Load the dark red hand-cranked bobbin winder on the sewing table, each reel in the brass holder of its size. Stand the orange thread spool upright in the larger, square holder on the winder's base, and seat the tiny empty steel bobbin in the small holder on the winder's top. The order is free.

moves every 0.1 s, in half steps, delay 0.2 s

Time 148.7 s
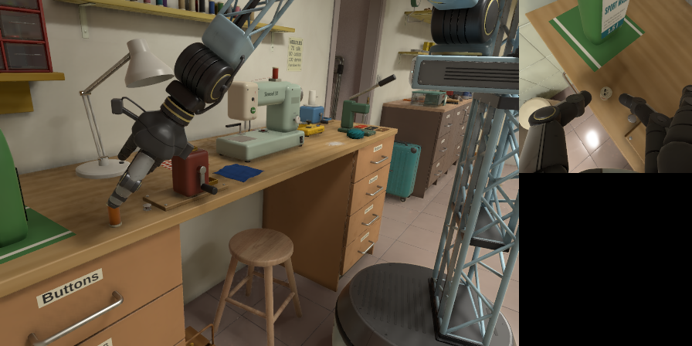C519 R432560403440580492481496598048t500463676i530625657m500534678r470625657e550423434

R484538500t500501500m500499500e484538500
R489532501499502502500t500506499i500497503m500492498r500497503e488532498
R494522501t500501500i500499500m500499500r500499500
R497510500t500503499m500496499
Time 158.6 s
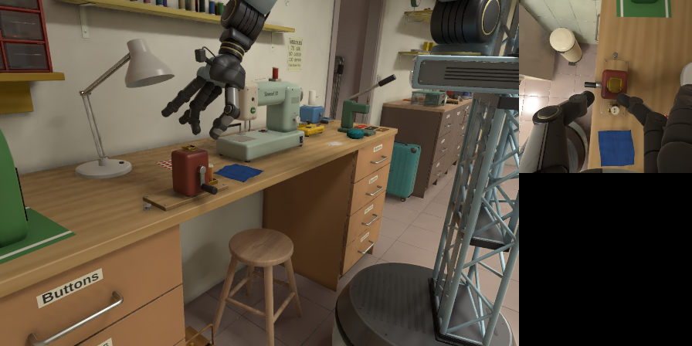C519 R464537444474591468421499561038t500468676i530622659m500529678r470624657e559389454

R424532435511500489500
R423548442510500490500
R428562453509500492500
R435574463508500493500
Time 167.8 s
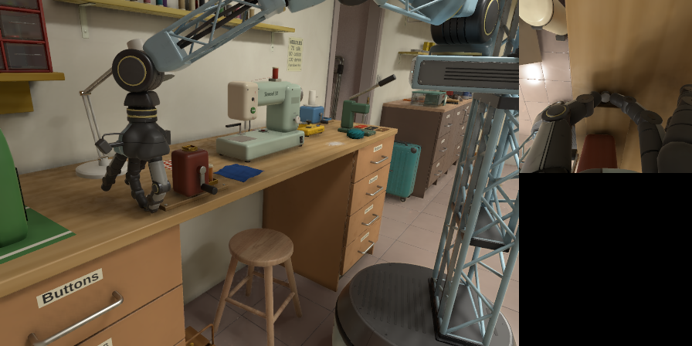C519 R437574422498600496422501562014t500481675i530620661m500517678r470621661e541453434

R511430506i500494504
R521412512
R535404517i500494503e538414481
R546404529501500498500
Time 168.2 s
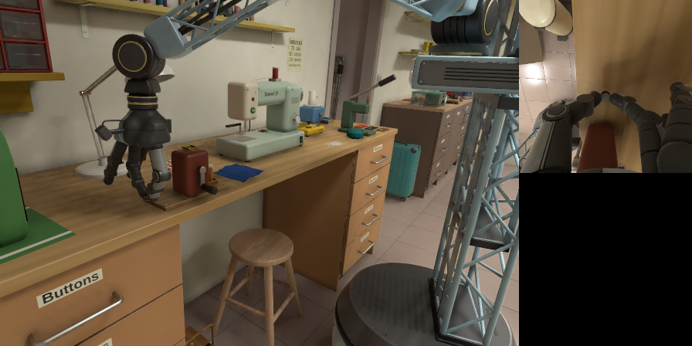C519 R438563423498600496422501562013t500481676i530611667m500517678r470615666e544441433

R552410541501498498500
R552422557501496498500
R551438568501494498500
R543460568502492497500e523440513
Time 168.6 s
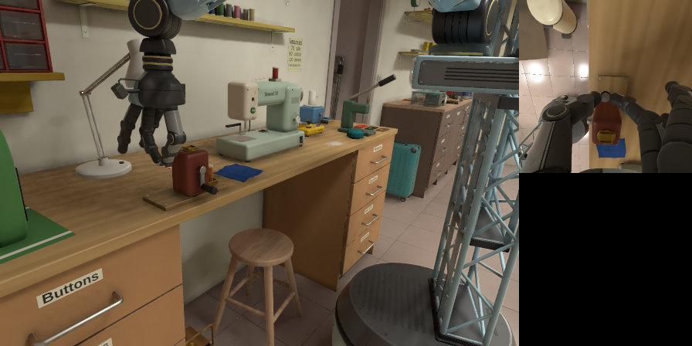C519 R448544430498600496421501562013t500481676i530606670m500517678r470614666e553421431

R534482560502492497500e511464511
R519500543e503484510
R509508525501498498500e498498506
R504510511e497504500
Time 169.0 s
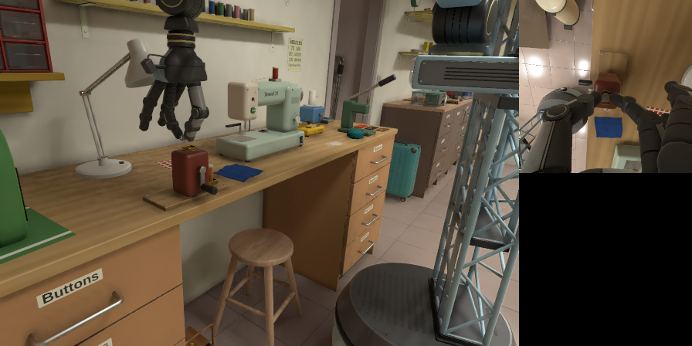C519 R456537443499600496418501558013t500481676i530605670m500517678r470614666e557411434

Re498504499
hold
hold
R500502500
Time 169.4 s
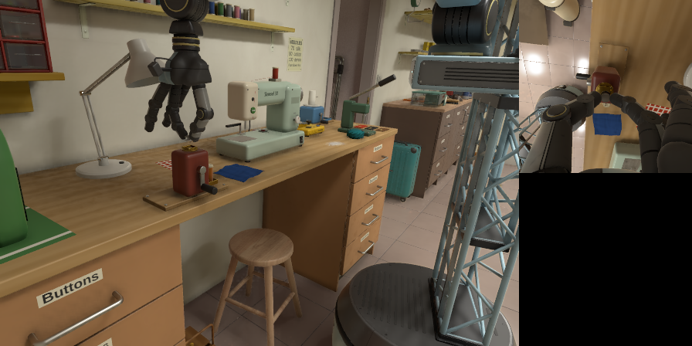C519 R457539445499600497418501557013t500481676i530605670m500517678r470614666e556412434

R501506498
R503510500
R503510500
R502510501
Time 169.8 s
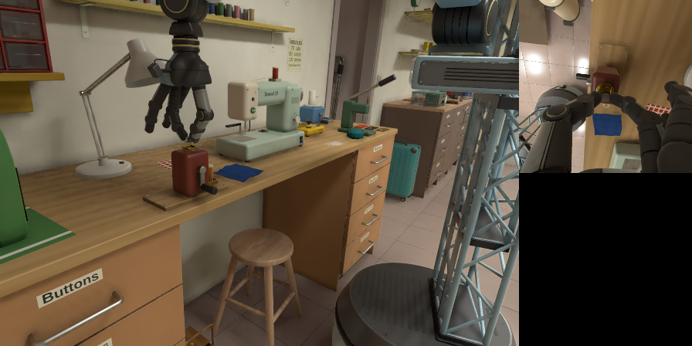C519 R457540444499600497418501557013t500481676i530605670m500517678r470614666e556412434

R500508500
R500506500
R500504500
R499506502
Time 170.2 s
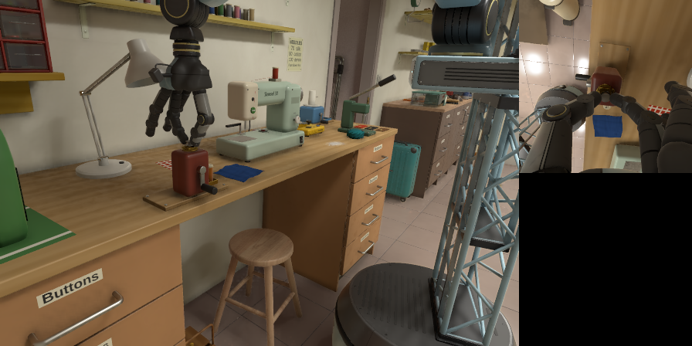C519 R457542444499600497418501557013t500481676i530605670m500517678r470614666e556413434

R499506502
R500506500
R500500500
hold
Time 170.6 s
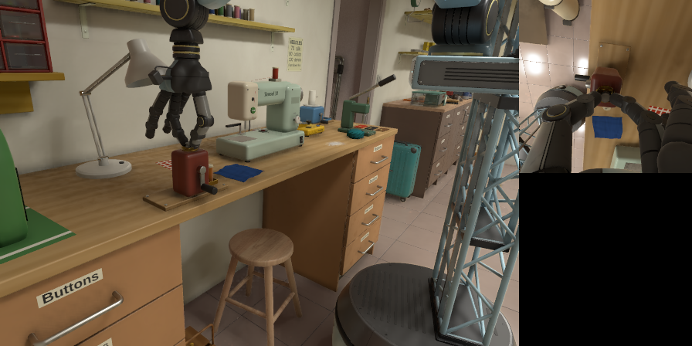C519 R457543444499600497418501557013t500481676i530605670m500517677r470614666e555414434

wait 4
Rt500503499i500500501m500496499r500499500
R502500501t500501500i500500501m500499500
Rt500499500i500499500m500501500r500501500
Ri500499500r500501500
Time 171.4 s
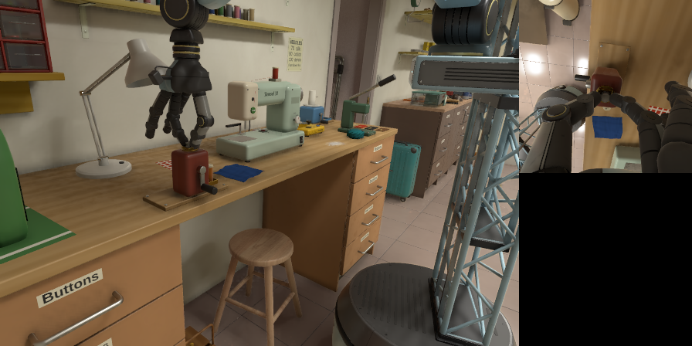C519 R457543444499600497418501557014t500480676i530606671m500517678r470613666e555414434

Rt500499500m500501500r500500501
Rt500499500m500501500r500500501
Rt500497500m500503500
Rt500492500i500506496m500507500r500503497
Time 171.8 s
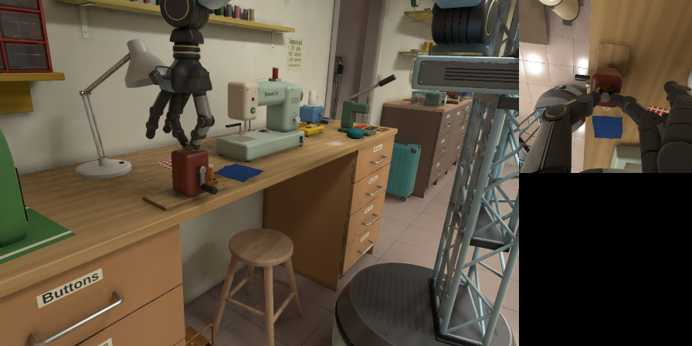C519 R457543444499600497418501557017t500479676i530605671m500519678r470613667e555413434

Ri500512492r500508494
R500498500t500495499i500513492r500509493
Ri500510493r500507494
Ri500508494r500504496
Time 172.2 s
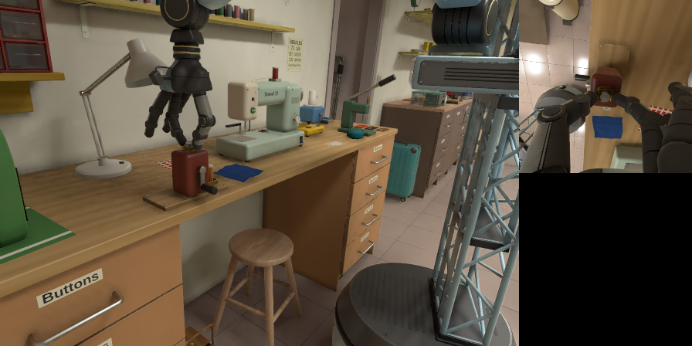C519 R457543444499600497418501557029t500472676i530615664m500525678r470620661e555414434

Ri500506495
R500492500i500505496
R503484500r500503497
R507478495r500503497
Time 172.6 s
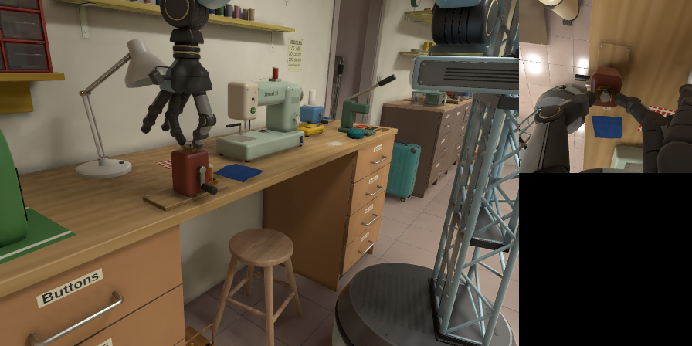C519 R457542444499600497418501557030t500472675i530623658m500525678r470620662e555413434

R513478490r500503497
R520486485r500506494
R522496485
R517506488r500507494
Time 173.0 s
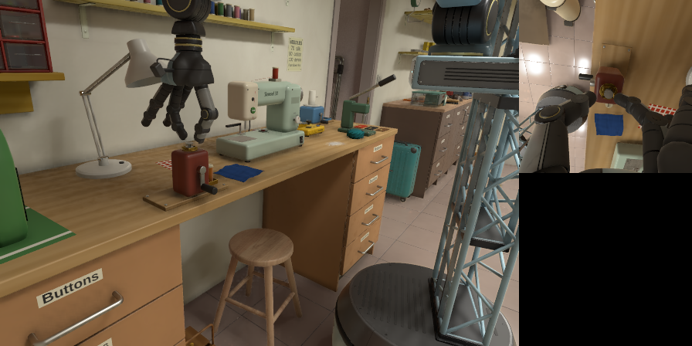C519 R459538442499600497418501557030t500472675i530625657m500525678r470618663e558410433

R509514492
R502516497r500503497
R500514500r500503497
R502514501m500501501
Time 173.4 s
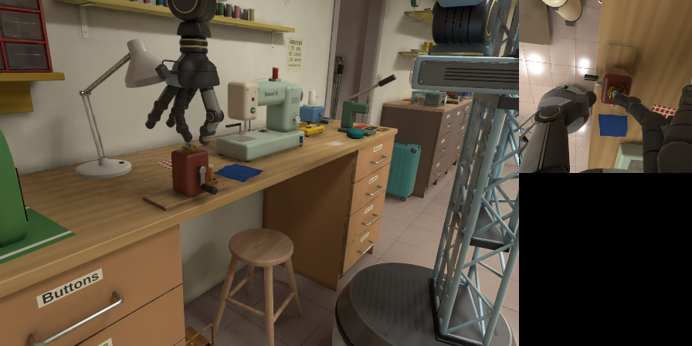C519 R462541441499600497418501557029t500472675i530625657m500524677r470623659e559410432

R502518501m500502502r500505496
R503520500m500504503
R503524500m500505503
Rm500506504r500501499
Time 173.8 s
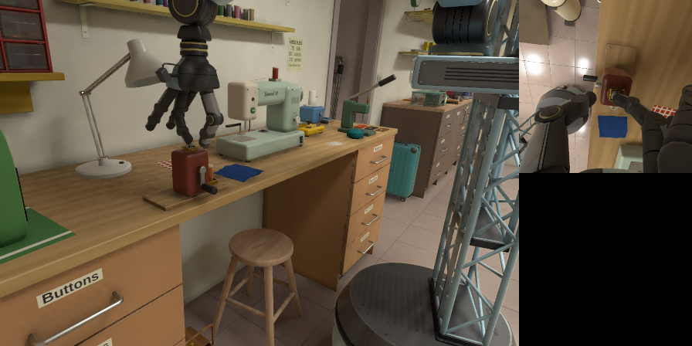C519 R461542441498600497418500557026t500472675i530625657m500521676r470624657e559410432

Rm500508505
R504520498m500510505
Rm500511506
Rm500513506
R504526498m500513507
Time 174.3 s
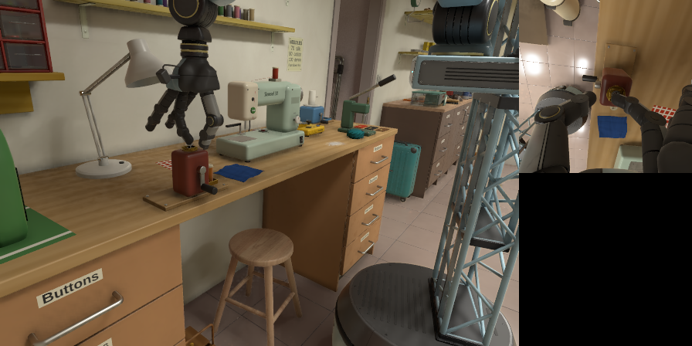C519 R461542441498600498418499557026t500472675i530625657m500520675r470625657e559411432

R503532500m500514507e488520498
R504534498m500516507
R504534498m500517508
Rm500519508
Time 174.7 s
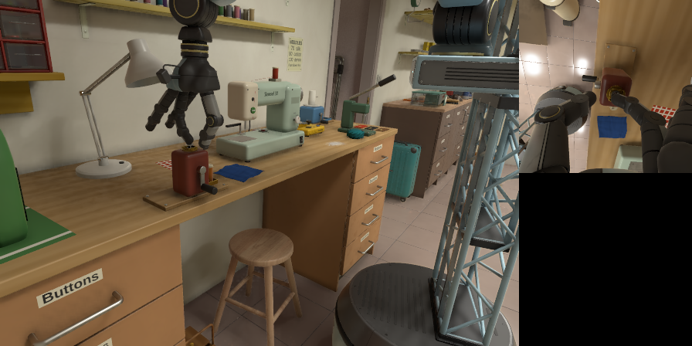C519 R461542441497600498418499557025t500472675i530625657m500520675r470625657e559411431

Rm500520508
R504532498m500521509
R504522498m500523509
R504508498m500524509
R503486500495500496500m500524508
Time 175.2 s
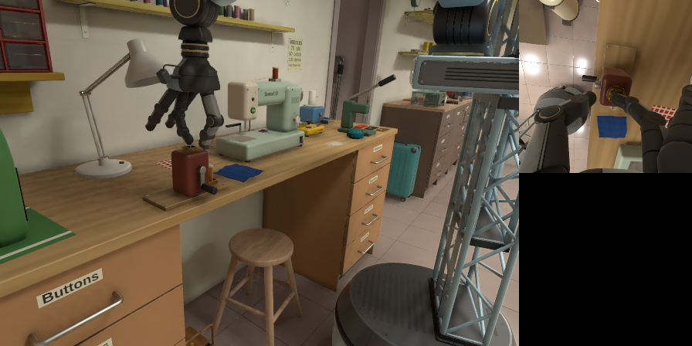C519 R462542441497600498418499557026t500472675i530625657m500521677r470625657e560411431

R504462501493500499500m500524506
R520438501489500504500t500496500m500520501e528438520
R540422498483500509500t500493501m500497496e547412527
R549436496480500512500t500490500m500493494
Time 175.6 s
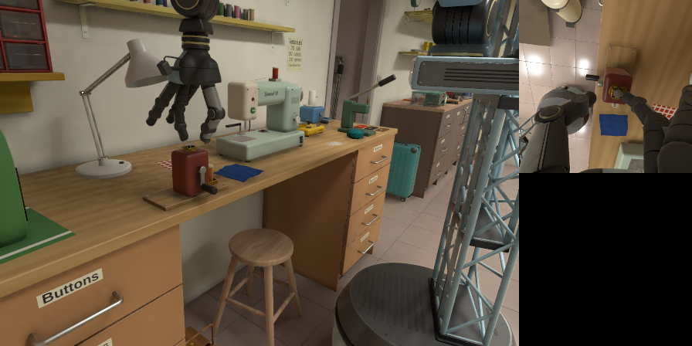C519 R463535440497600494418501558051t500471675i530625657m500546684r470625657e563404433

R548460497480500512500t500488500m500494495
R538480497485500509500
R528488497491500505500
R514494498
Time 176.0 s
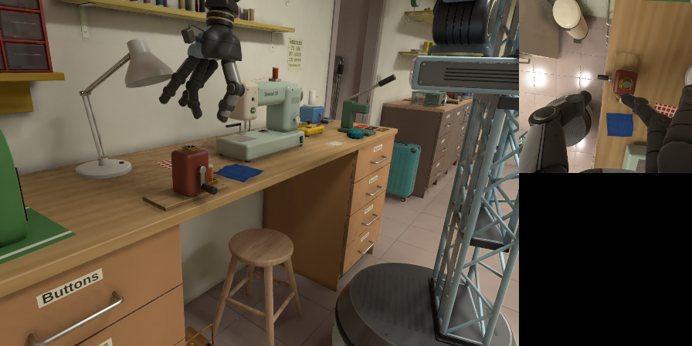C519 R473524439488597481418501557058t500459676i530625657m500540678r470625657e572387441

R503500500499500502500
R500500500
hold
hold
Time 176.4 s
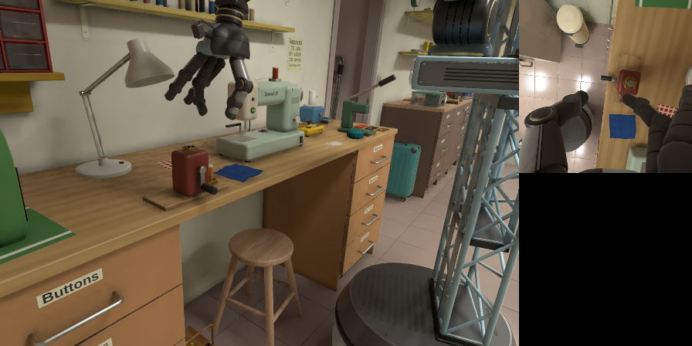C519 R474524439486597480418501557060t500458676i530625657m500540678r470625657e573385443

hold
hold
hold
hold
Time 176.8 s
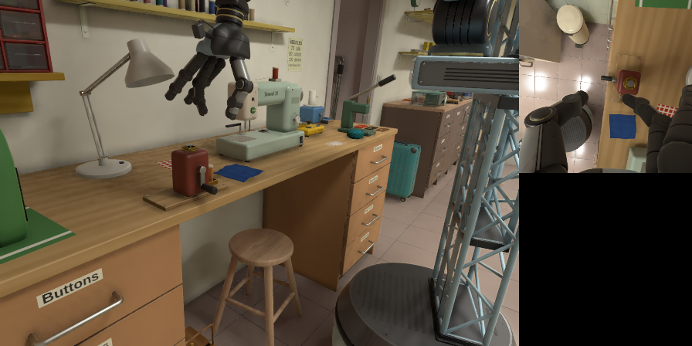C519 R474524439487597480418501557060t500457676i530625657m500540678r470625657e573384443

hold
hold
hold
hold
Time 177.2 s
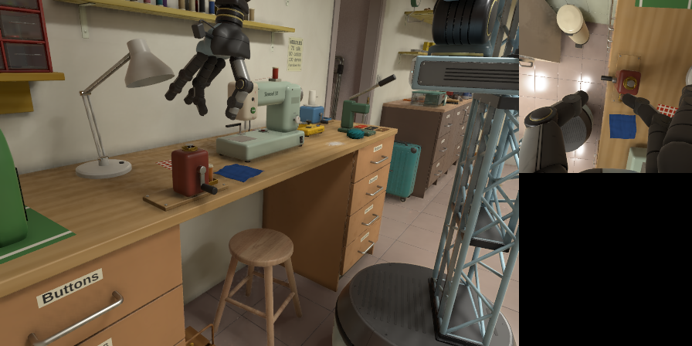C519 R474524439487597480418501557060t500457676i530625657m500540678r470625657e573384443

done
